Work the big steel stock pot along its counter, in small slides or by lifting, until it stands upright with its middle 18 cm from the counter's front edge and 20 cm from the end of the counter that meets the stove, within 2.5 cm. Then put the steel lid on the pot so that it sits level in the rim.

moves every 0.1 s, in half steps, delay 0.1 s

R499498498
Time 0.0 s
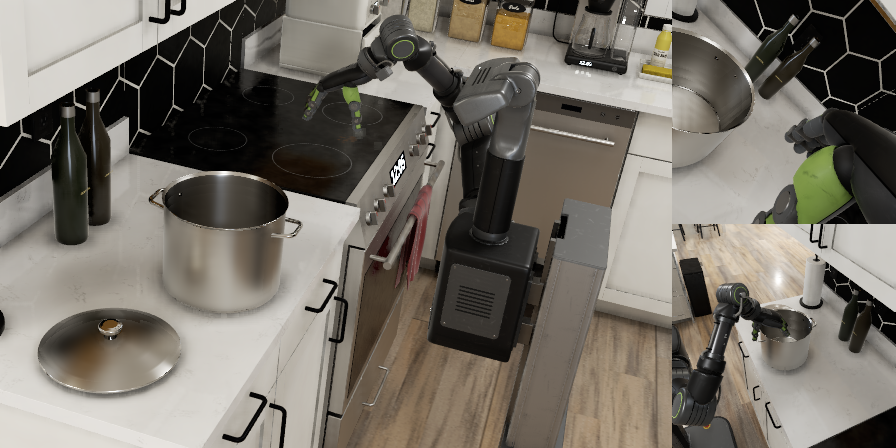C528 R515666673500600500405500531083t516498613i525600610m507602614r489602610l471598591e593671692

R496502491500502500500t500506500i500495502m500494500r500494501l501496502
R489506483500506500500t500512500i500490503m500488500r500489501l501492504
R478514466500514500500i500490503m500488500r500489501
R463522450500522500500t500510500i500490502m500488500r500488500l500493503
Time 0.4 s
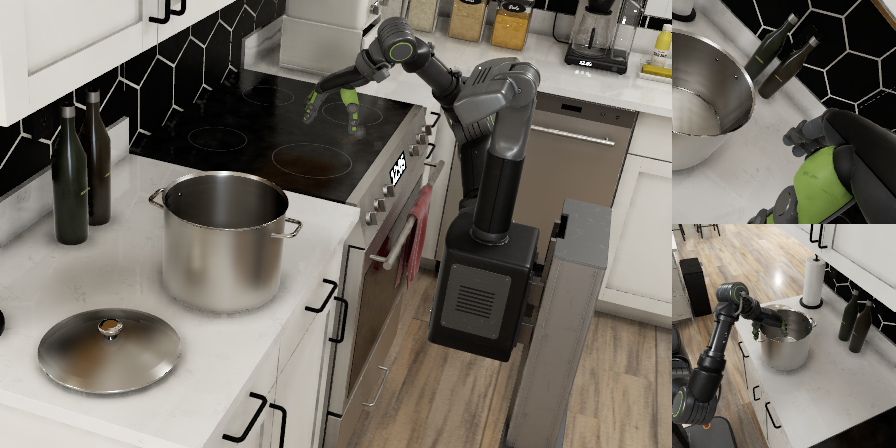C528 R514667671500600500406500534072t516506614i525594612m506594614r489593611l471592594e593671692

R453530435502528499500t500511500i500489502m500488500r500488500l500492503
R445534425502532499500t500511500i500490501m500488500r500488500l500492503
R443536419500534500500t500509500i500491501m500489500r500490500l501493502
R443536419498536501500t500509500i500491501m500495500r500495500l501492502e435460448
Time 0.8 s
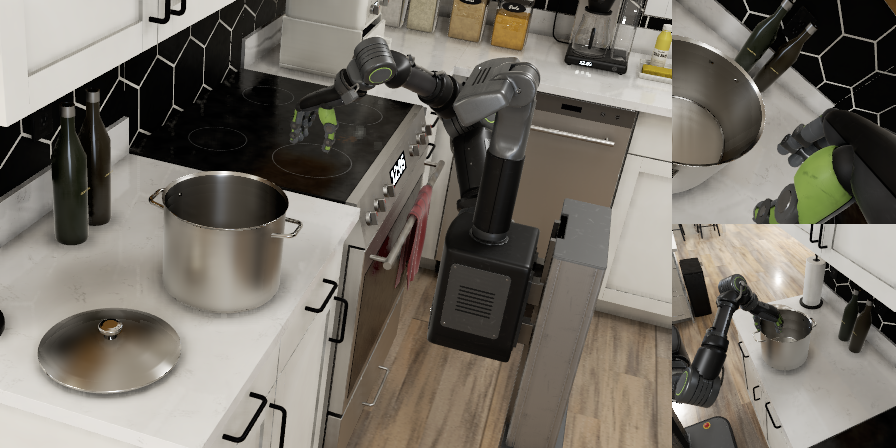C528 R504674658500600501415500552047t516518614i525581614m506580614r489579611l471583597e586663686

R443536419499536503500t500499500i500502500m500499500r500497500l500496501e427464440
R443536419501536502500t501511498i499497500m500496499r500498500l500495501e426470432
R443538419500536500500t500502500i500499500m500498500l500499500
R443536419500534500500t500504500i500496500l500498500
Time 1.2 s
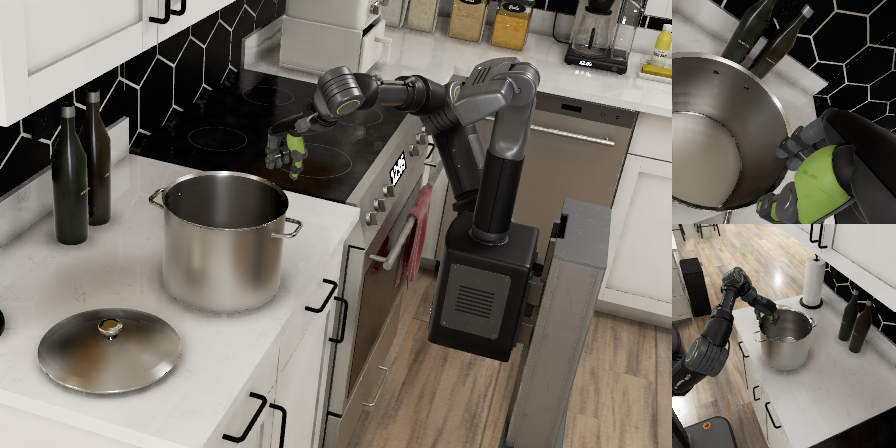C528 R492682641500600500431500573035t517525613i525578614m506575614r489575611l472576599e571655674

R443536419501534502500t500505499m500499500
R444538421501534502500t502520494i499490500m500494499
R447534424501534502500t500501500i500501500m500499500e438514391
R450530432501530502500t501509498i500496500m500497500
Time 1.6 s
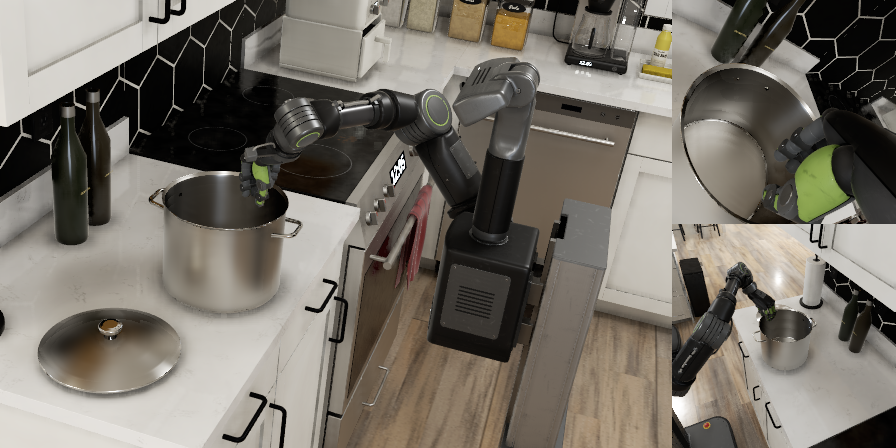C528 R481688627501600500449500586025t517532612i525573614m506573614r489574611l472573599e556654654

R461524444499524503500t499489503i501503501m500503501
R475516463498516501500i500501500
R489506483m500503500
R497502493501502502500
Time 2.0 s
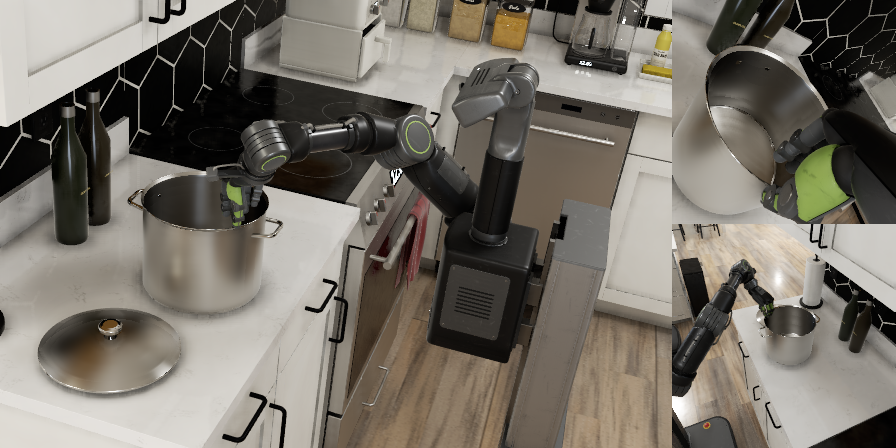C528 R473694615501600500466500594028t517529613i525572614m506573615r489574611l472573599e547659636

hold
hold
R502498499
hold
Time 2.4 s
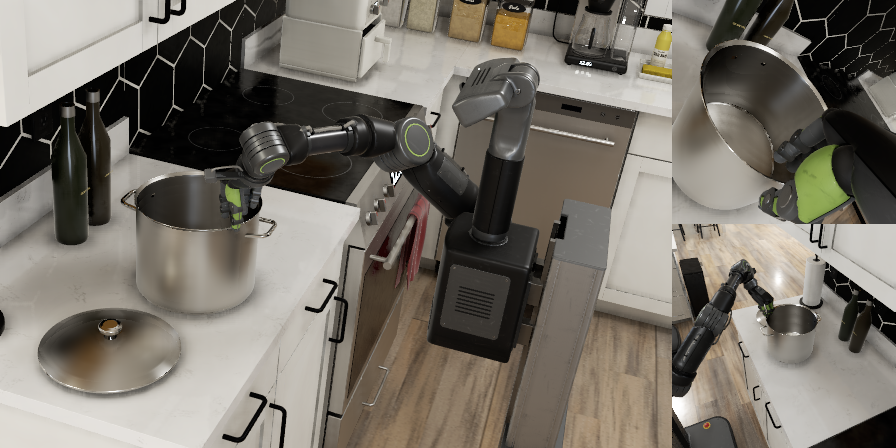C528 R472694614500600500467500594030t516526613i524572614m506574614r489574611l472573599e546660634

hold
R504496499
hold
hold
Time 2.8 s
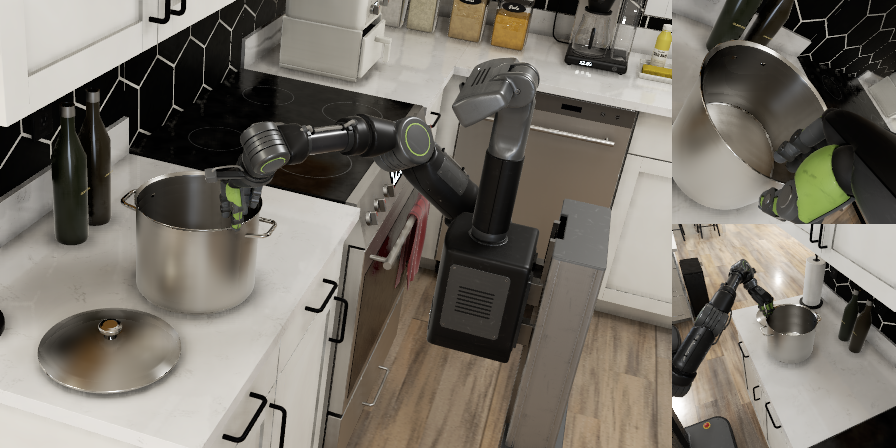C528 R473694614500600500466500594030t516526613i524572614m506574614r489574611l472573599e546660634

hold
R503500503500496500500
R505500507500490500500
R507498512500482500500
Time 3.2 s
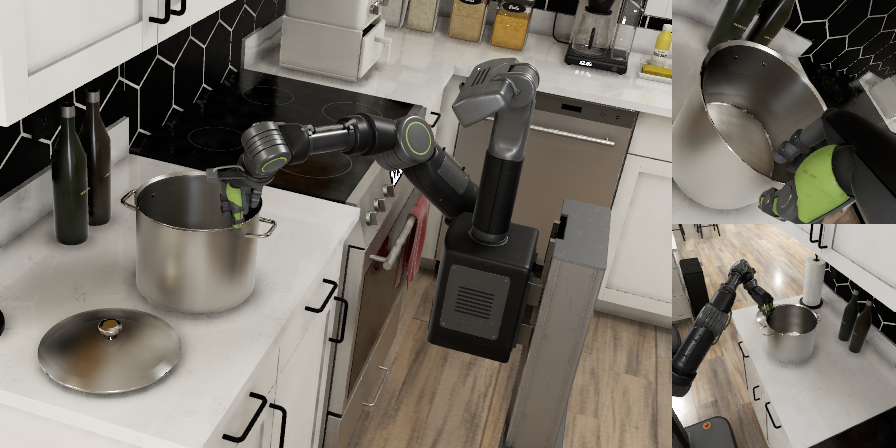C528 R473694615500600500466500594030t516526613i524572614m506574614r489574611l472573599e547660635

R508496516500476500500
R508496521500472500500
R508498521500470500500
R508498521500470500500
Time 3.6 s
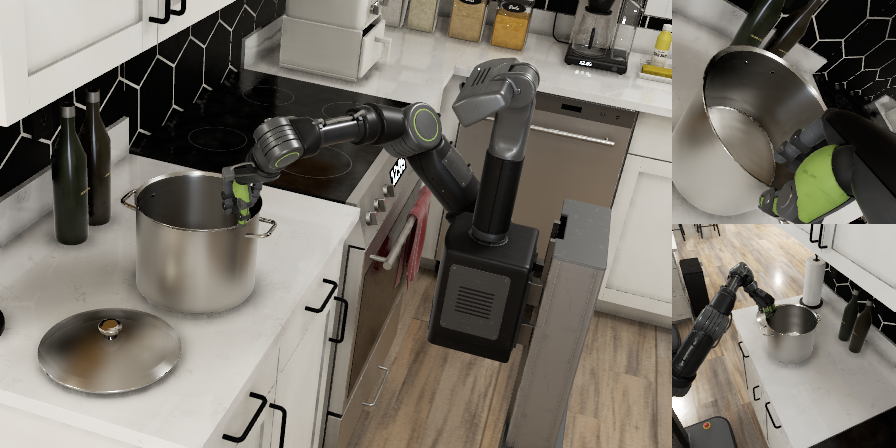C528 R474694618500600500451500587030t516526613i524572614m506574614r489574611l472573599e550656642

R509498518500472500500e518496551
R510498520500472500500
R508500521500472500500
R508498521500472500500
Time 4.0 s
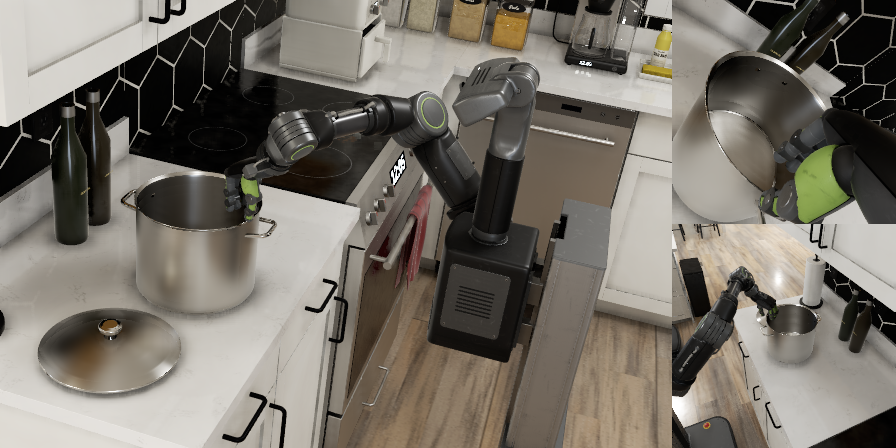C528 R476694623500600500432500573030t516526613i524572614m506574614r489574611l472573599e555655653

R509498518500472500500
R509498518500472500500
R507498519500470500500
R507498519500472500500
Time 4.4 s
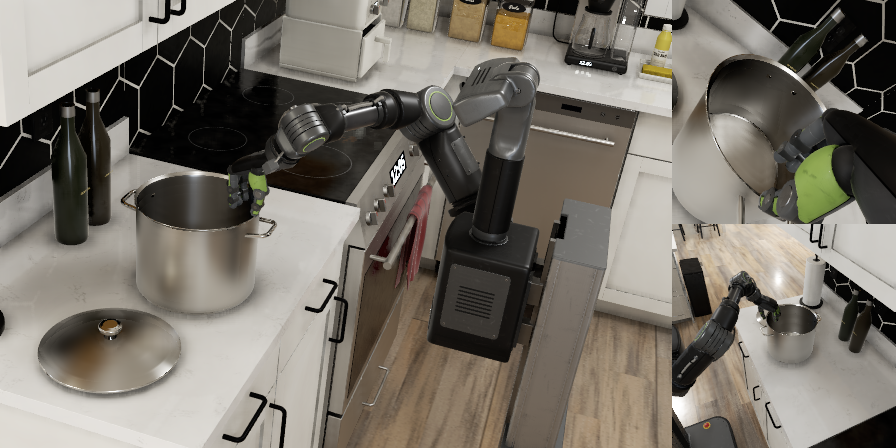C528 R477694627500600501418499558030t516526613i524572614m506574614r489574611l472573599e559655662

R508498521500472500500
R508498521499472498500
R509498518499470498500e516520541
R509500518500470500500e516524541
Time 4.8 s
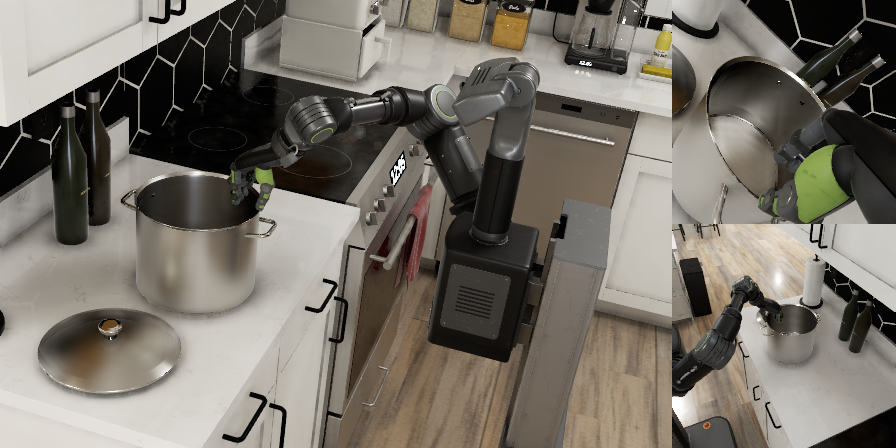C528 R479693631500600500408500540030t516526613i524572614m506574614r489574611l472573599e564657670

R507500519500472500500
R507498519500472500500
R509498518500472500500
R509498518500472500500
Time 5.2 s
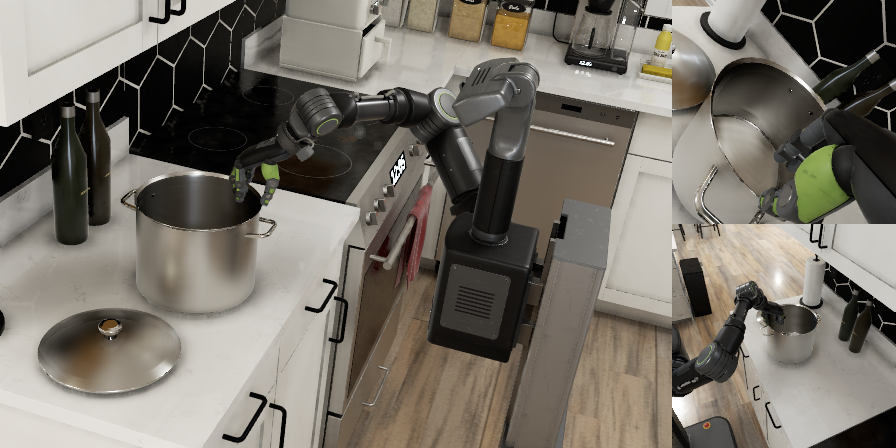C528 R480693635500600500402500522030t516526613i524572614m506574614r489574611l472573599e567661678

R507498519500472500500
R507498519500470500500
R507500517500470500500
R506500515500472500500
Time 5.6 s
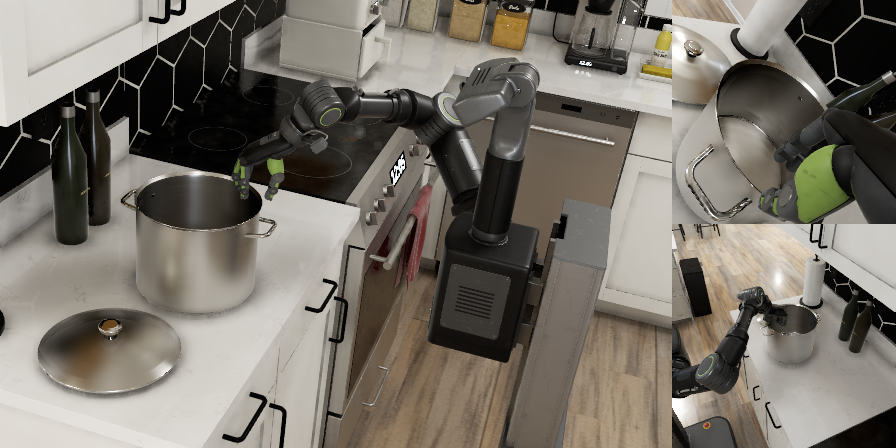C528 R482693640500600500400500498030t516526613i524572614m506574614r489574611l472573599e570665683

R506502510500472500500
R506510510500478500500
R504518511500486500500
R505532507
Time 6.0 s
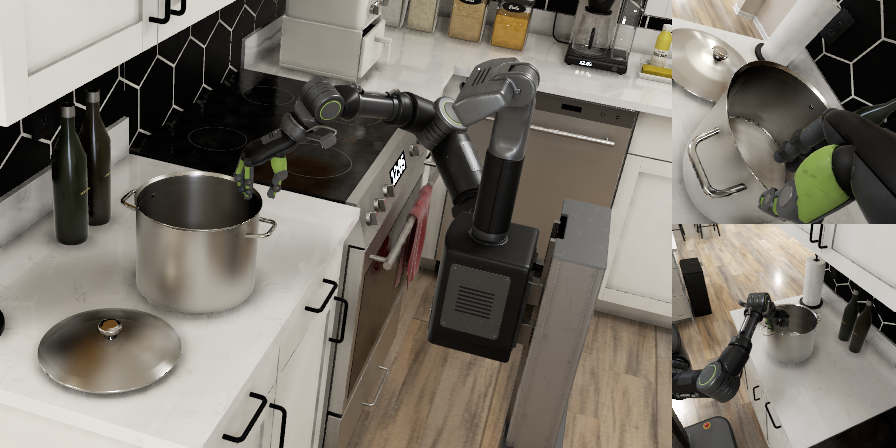C528 R483695643499600500402499481030t516526613i524572614m506574614r489574611l472573599e572669687

R503544501499498498500t500504500i500498500m500497500r500497500l500498500e503520514
R501544497t500506499i500497500m500499500r500496500e501520513
R499534498t501518495i500491499m500496499l500499500
R501518497t500501500i500499500m500499500
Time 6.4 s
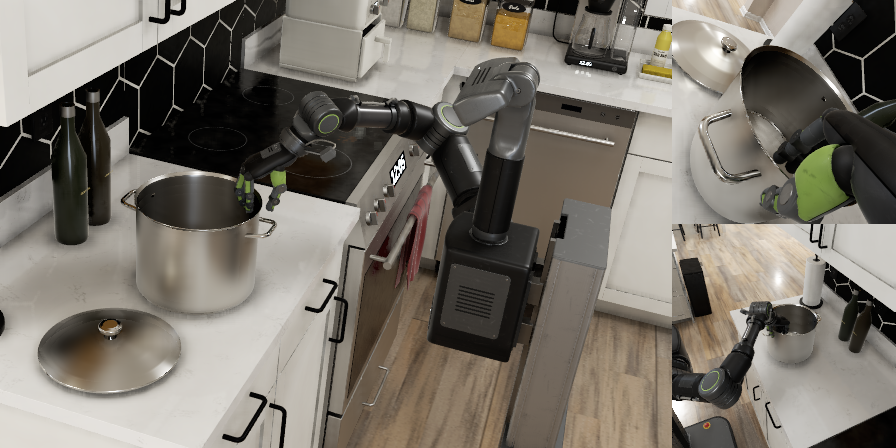C528 R483703644500600500402500479025t516530613i524570614m506573614r489571611l473569599e573673690

Rt501511497i500495499m500496499
Rt500493502i500504500m500499500
hold
Rm500500501
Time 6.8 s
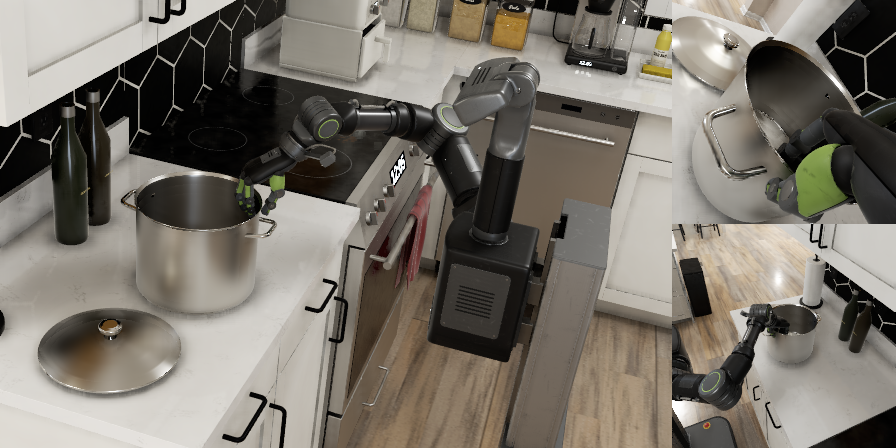C528 R483705644500600500402500479016t517536612i524566613m506570614r489570611l473569599e573674690

hold
R499500496
R498500494
hold
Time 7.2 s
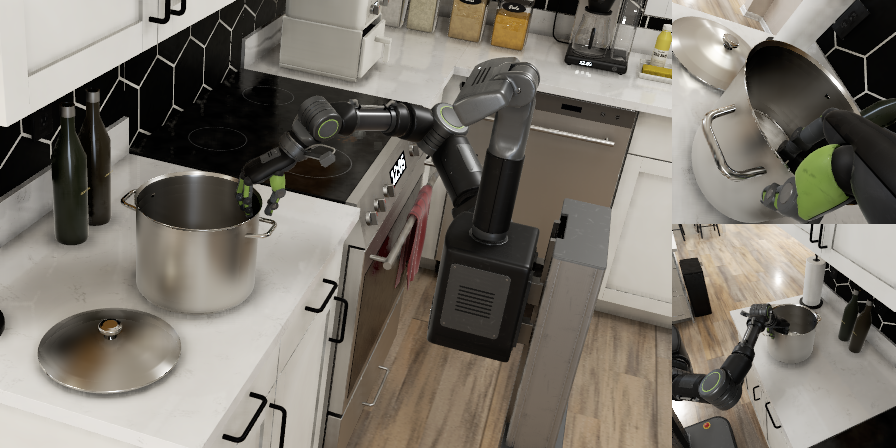C528 R483705644500600500402500479023t517531613i525570613m506570615r489570611l473569599e573674690

hold
hold
R502498499t500505500i500502501m500494500r500495500l500495500
hold
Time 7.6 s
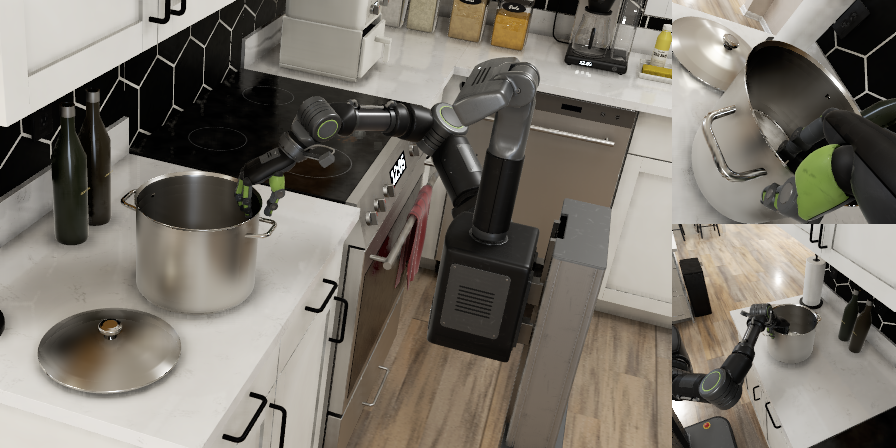C528 R483705644500600500402500479023t517531613i525570613m506570615r489570611l473569599e573674690

R502498499i500501500m500494499r500495500l500495500
Rt500504500i500498500m500494500r500494500l499498500
Rt500504500m500495500r500495500l499500500
Rt500504500i500499500m500495500r500494500
